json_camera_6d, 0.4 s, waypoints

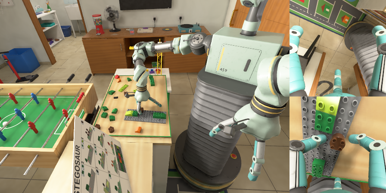R -12 81 980, 3 81 58, 40 -55 74, 105, tips 0 -35 147, 30 17 146, -98 56 127. L 280 145 444, 5 78 62, -78 -36 51, 142, tips 0 82 147, 71 -41 147, -71 -41 147. Base. Camera 708, -5 -78 -62
{"right": {"position": [-0.012, 0.081, 0.980], "rotation": [-0.918, -0.208, 0.339, 0.396, -0.546, 0.738], "gripper": 0.105, "thumb": [0.000, -0.035, 0.147], "index": [0.030, 0.017, 0.146], "middle": [-0.098, 0.056, 0.127]}, "left": {"position": [0.280, 0.145, 0.444], "rotation": [-0.621, 0.508, -0.596, -0.782, -0.358, 0.510], "gripper": 0.142, "thumb": [0.000, 0.082, 0.147], "index": [0.071, -0.041, 0.147], "middle": [-0.071, -0.041, 0.147]}, "base": [0.000, 0.000, 0.000]}

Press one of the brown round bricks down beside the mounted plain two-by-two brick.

{"right": {"position": [-0.013, 0.069, 0.970], "rotation": [-0.918, -0.209, 0.338, 0.396, -0.550, 0.735], "gripper": 0.104, "thumb": [0.000, -0.034, 0.147], "index": [0.029, 0.017, 0.146], "middle": [-0.098, 0.056, 0.127]}, "left": {"position": [0.280, 0.145, 0.444], "rotation": [-0.621, 0.508, -0.596, -0.782, -0.358, 0.510], "gripper": 0.142, "thumb": [0.000, 0.082, 0.147], "index": [0.071, -0.041, 0.147], "middle": [-0.071, -0.041, 0.147]}, "base": [0.000, 0.000, 0.000]}
